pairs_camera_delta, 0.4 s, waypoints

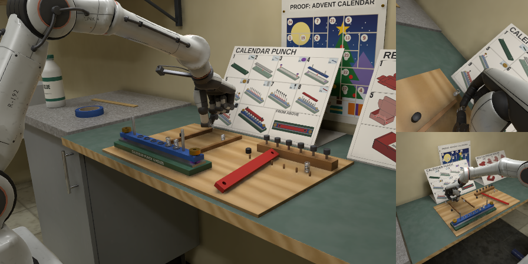R 43 -20 1248, 9 94 34, 41 -34 84, 0, tips 24 51 154, 26 79 156, 9 62 90, -14 58 81, -31 59 73. Base. Camera 1229, -5 -96 -28

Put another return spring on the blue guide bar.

position x=-58 y=+7 z=-85 rotation rx=-0.1 ry=+0.0 rz=+0.4 grip=+1 thumb thumb_x=+1 thumb_y=+5 thumb_z=-2 index index_x=+1 index_y=-5 index_z=-2 middle middle_x=+0 middle_y=+2 middle_z=-1 ring ring_x=+0 ring_y=+2 ring_z=-2 little little_x=+0 little_y=+1 little_z=-1 | base forward=+0 left=+0 turn_left=+0.0
